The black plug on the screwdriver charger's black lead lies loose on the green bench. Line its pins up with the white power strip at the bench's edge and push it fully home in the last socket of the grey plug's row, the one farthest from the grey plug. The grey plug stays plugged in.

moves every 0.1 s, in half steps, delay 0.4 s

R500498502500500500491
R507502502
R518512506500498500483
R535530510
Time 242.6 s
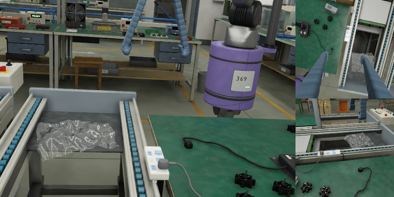C519 R511564553500600500402500482190e574424635

R555548513500496500483
R566562514
R570570517500496500483
R566576516500496498500
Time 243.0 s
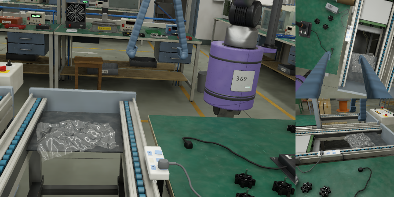C519 R514567554500600500402500481166e575423635

R566578516500496498484
R559582514500496498500
R557584514500496498484
R553586513500496498500
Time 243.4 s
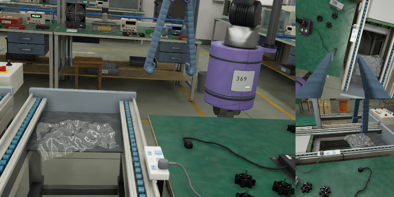C519 R528582557499600500402499478133e580420634

R551588512500496500483
R544590509498496500500
R537594509498496499483
R531596509500496498500
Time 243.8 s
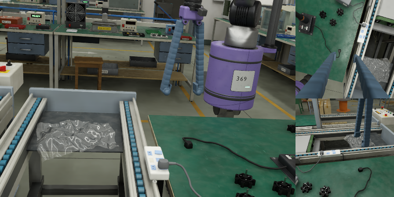C519 R541601559500600500403500475102e583422630

R527596508500496498491
R520584505498496500500
R509568504498496500500
R504548501498496499500
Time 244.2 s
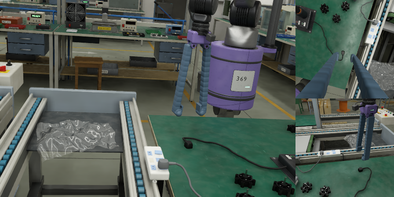C519 R551622561500600500404500472070e584429622

R502534501498496499500
R500516502
hold
R498498500500500500500
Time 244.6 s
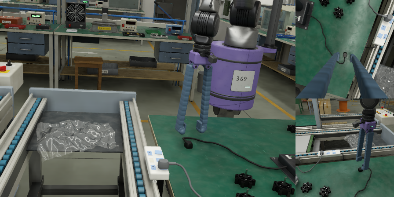C519 R554640562500600500405500469062e581440613

hold
R500496502500500500496
R500502500
R498514499500500500490
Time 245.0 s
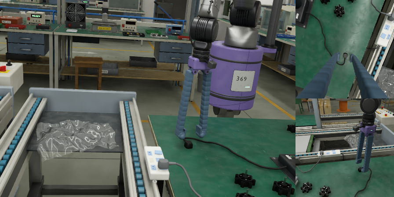C519 R554644562500600500405500468062e580443611

R496524499
R496530499500500502496
R498528500
R500524500
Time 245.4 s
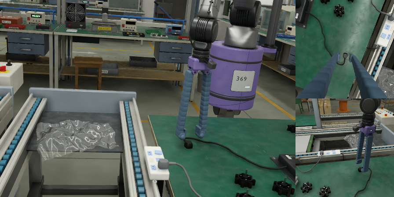C519 R554644562500600500405500468053e580444610

R500514500
R500508502
R500504502
hold
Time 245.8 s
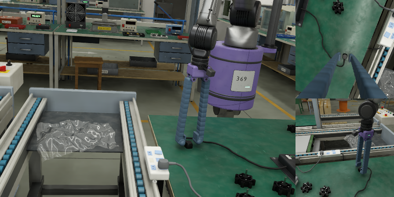C519 R554651562500600501405500468048e578449607

hold
R500496502500500500460
R500496502500500500460
R500496502500500500460
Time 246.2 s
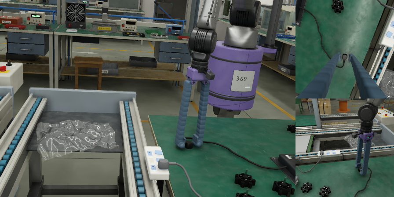C519 R554654562500600500405500468048e578451606

R499498502500500500468
hold
hold
hold
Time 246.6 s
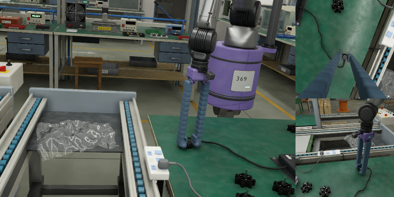C519 R554653562500600500405500468029e578451606

hold
R501486498
R502468493500504500500
R502446475500520500500
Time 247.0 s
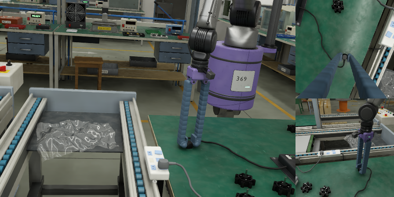C519 R554653562500600500405500468028e578451606

R499436457500538500500
R490432438500558500500
R489450447500554500500
R491476471498528500500
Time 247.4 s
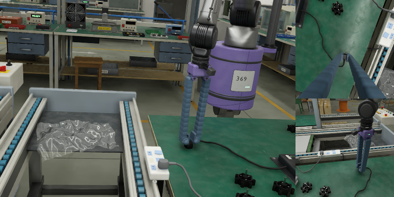C519 R554648561500600501404500471000e579448607

hold
hold
hold
hold
